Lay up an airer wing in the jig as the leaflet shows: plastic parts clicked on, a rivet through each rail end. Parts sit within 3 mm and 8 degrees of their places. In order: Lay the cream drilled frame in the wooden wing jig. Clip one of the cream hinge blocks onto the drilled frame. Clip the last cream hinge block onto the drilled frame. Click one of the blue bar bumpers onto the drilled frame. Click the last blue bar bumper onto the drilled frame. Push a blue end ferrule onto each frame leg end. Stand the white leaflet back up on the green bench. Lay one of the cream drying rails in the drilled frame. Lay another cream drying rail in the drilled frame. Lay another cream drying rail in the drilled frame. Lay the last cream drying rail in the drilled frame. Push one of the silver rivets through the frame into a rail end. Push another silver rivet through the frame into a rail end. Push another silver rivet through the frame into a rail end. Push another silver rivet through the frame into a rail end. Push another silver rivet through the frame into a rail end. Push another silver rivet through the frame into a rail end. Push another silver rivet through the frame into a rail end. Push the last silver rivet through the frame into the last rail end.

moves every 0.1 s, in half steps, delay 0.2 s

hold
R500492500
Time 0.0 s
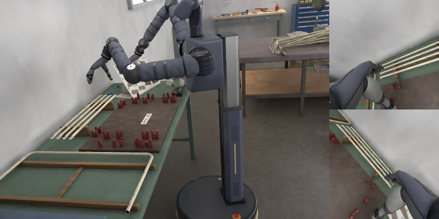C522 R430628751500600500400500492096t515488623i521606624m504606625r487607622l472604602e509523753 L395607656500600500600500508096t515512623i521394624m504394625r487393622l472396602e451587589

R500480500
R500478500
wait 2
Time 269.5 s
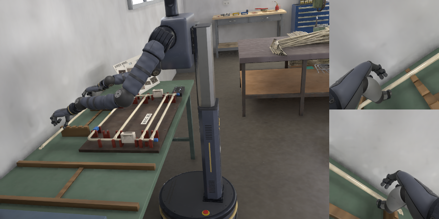C522 R349663728459591509411458520038t515520625i524573626m506573625r490541566l479540559e469622740 L328663635459591509589542481038t515480625i523427626m507427625r490460566l479461560e437613583

hold
hold
hold
hold
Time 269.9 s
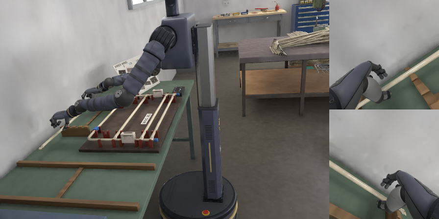C522 R348665728459591509412458519038t515520625i524573626m506573625r490541566l479540559e467621738 L328665635459591509589542481038t515480625i523427626m507427625r490460566l479461560e436614586

R498506500t500506500i500493500m500495501 L498506500t500494500i500506500m500505500
R494514501 L494514501
R488524503t500506500i500493500m500495500 L486524503t500494500i500506500m500505500
R487528505t500505500i500493500m500494500 L484530504t500495500i500506500m500505500
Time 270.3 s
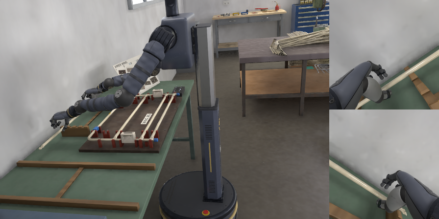C522 R348666728459591509412458520033t515523625i524570626m506571626r490541566l479540559e467621738 L327666635459591509589542481033t515477625i523430626m507429625r490460566l479461560e436614586

R488526503t500505500i500493500m500494500 L486526503t500495500i500506500m500505500
R492518502t500505500i499493500m500494500 L490518502500500502500t500495500i500506500m500505500
R496508501t500505499i499492499m500494499 Lt500495500i500507500m500505500
Rt500505499i500498499m500494499 Lt500495500i500507500m500505500
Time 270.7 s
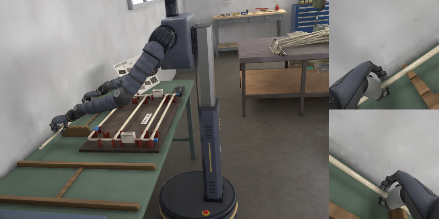C522 R345672729459591509411458519018t515530625i524561626m506564626r490541566l479540559e464619735 L324671636459591509589542481019t515470625i523437626m507435625r490460566l479461560e434614592

Rt499500500m500494500 Lt500494499i500507499m500505500
Ri500497499m500499500 L500500500t500499499i500502499m500505500
Rt500505499i499494499m500499499r500500499 Lt500497499i500504499m500501500
Rt501510497i499493498m499497497r500500497l500500498 Lt500492498i499506498m499502499r500500499l500500499
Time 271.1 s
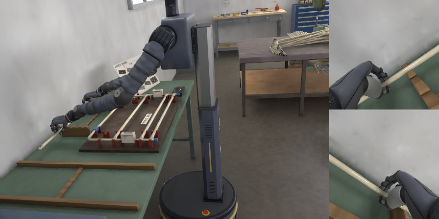C522 R345672729459591509412458519013t515531625i524559626m507558626r490541566l479540559e463618734 L324672636458590509588543481011t515468625i524442626m507441626r490460566l479461560e434615593

Rt502512496i498492497m499495497 Lt501487497i498508498m499503498r500500497l500500498
Rr500500497l501500497 Lt501485496i498509497m500505497l501500497
Rt501511497i498492498m500495498r500500497 Lr500500497
Rl501501498 Lt501487496r500500497l501499497
Rr500500497l500500498 Lr500500497
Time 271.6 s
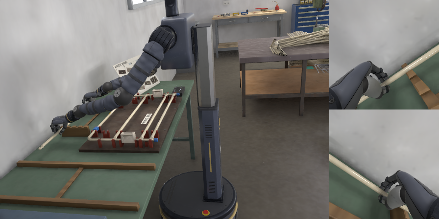C522 R344672729459591509412458520010t515533624i524557625m506558625r490541563l479540557e463618733 L324672636458590509588543481009t515466625i524443626m506442625r490460564l479461558e434615593

Rl500500498 Lm499504498r500500497l500500498
Lr500500497l500500498
Rr500501497l500501498 L502496500
Lr500499498l500499498
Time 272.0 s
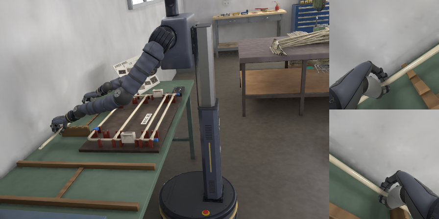C522 R344672729459591509412458519010t515533624i524557626m506558625r490540560l479540554e463618734 L324672636458590509588543481009t515466625i524443626m507442625r490460560l479460555e434615593

hold
Rr500501498l500501499
Lr499499499l500499499
R502494500 L500494500
R502486500 L500486500
